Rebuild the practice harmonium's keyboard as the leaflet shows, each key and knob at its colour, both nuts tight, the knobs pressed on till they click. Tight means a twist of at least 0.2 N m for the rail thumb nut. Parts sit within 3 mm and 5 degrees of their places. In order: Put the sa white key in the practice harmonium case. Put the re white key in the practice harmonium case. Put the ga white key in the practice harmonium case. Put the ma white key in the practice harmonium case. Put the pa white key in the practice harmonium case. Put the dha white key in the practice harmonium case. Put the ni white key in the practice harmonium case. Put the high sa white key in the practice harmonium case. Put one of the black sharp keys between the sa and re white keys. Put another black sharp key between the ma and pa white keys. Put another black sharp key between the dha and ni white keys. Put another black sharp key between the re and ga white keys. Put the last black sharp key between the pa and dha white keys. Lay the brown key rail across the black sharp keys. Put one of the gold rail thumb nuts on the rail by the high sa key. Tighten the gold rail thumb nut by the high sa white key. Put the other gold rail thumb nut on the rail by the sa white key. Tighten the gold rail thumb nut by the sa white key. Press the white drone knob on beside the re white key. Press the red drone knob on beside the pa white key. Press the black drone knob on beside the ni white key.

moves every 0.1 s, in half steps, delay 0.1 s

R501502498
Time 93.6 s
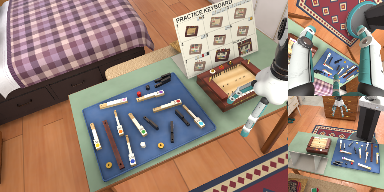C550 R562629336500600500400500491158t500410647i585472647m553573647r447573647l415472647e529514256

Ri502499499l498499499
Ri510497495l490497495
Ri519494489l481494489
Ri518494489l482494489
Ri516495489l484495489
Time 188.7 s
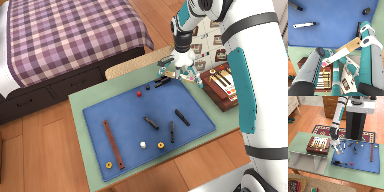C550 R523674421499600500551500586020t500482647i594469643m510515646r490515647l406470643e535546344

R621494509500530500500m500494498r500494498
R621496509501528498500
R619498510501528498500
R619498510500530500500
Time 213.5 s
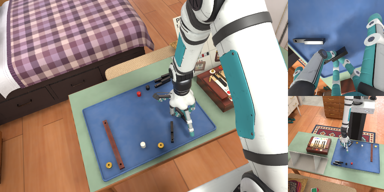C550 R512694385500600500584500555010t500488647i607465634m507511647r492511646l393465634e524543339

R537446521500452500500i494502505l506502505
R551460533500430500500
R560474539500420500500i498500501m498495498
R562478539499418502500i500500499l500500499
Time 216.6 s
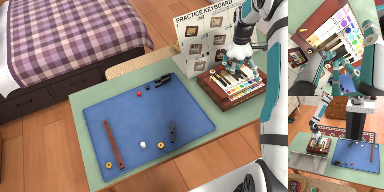C550 R574678425501600497409500459010t500488647i597468640m507511647r492511646l403468641e557554348

hold
R500504500496500499500
R500508500493500497500
R498508499494500498500
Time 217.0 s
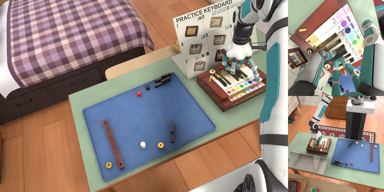C550 R574679425502600494409500459009t500487648i597468640m507510647r493511646l403468641e557556349

R499506497496500499500
R500508500498500499500
R500516500496500499500
R499518497
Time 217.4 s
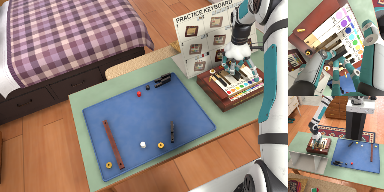C550 R574681425503600491409500459009t500487648i597468640m507510647r493510646l403468641e556559350

R499514497500500500500t500507496m499496498r500497499
R501508496506500502500
R501508496507500503500
R501508496506500502500
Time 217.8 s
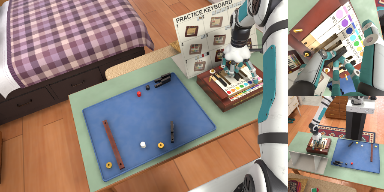C550 R574683425502600494409500459009t500488647i597468640m507510647r493511646l403468641e557558350

hold
hold
R499500497494500498500
R500492500488502493500
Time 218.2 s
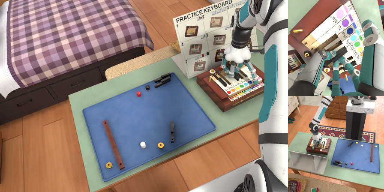C550 R574683425503600493409500459009t500488647i597468640m507510647r492511646l403468641e557559350

R499488502485502490500
R499488502484502487500
R500492500483502489500
R499492502485502490500
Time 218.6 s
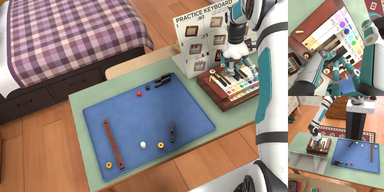C550 R574680425511598481408502460010t500488647i597468640m507510647r492511646l403468641e554564353

hold
R501500498496500499500
hold
hold
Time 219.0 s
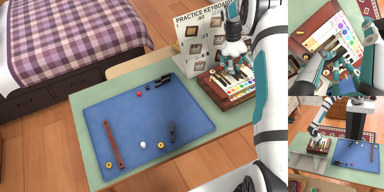C550 R574680425513596476408503461010t500488647i597468640m507510647r492511646l403468641e553567354

R499498497501500496500
R499498497500500494500
R499500497
R501506498
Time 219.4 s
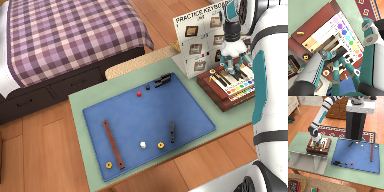C550 R574680425516596476408505461010t500488647i597468640m507510647r492511646l403468641e553566354

R501510498498498499500
R501516498496498499500
R498516499
R499514497
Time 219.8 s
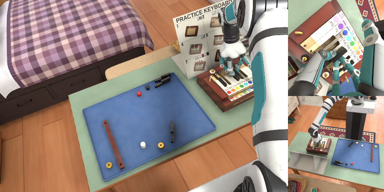C550 R574682425517595475409505460010t500488647i597468640m507510647r492511646l403468641e552569355

R501510496504502501500
R502508494507502503500
R502508494506500502500
R501506496
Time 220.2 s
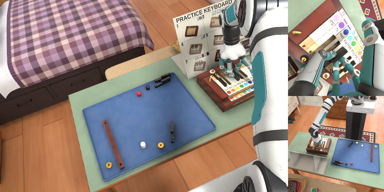C550 R574684425515596478408506461010t500488647i597468640m507511647r492511646l403468641e553567355

hold
hold
R503500499494500504500
R504496501489500511500
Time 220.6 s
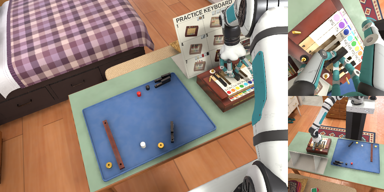C550 R574683425514596476408504460010t500488647i597468640m507511647r492511646l403468641e553569355

R504496501487500512500
R502496501487500510500
R500498500491500507500
hold
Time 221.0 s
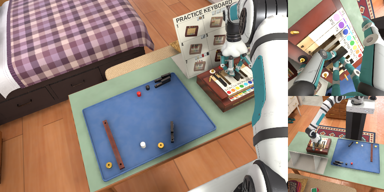C550 R574682425507595468408494461010t500488647i597468640m507511647r492511646l402468641e555575357

hold
hold
hold
R499500497501500498500
R499500497502500494500
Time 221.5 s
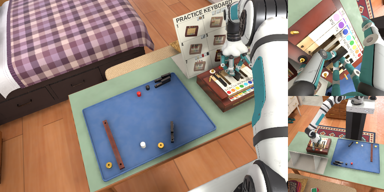C550 R574682425507595468408494461010t500488647i597468640m507511647r492511646l402468641e555575357

hold
R499502497
R501508498
R501512498
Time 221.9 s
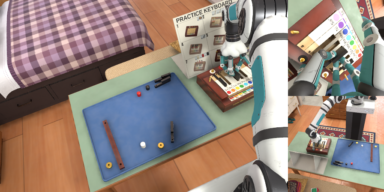C550 R574683425509595469408496461010t500488647i597468640m507511647r492511646l403468641e555575357

R501514496502500501500
R501516496504500501500
R500514496501500503500
R500510496t500505498r500495498
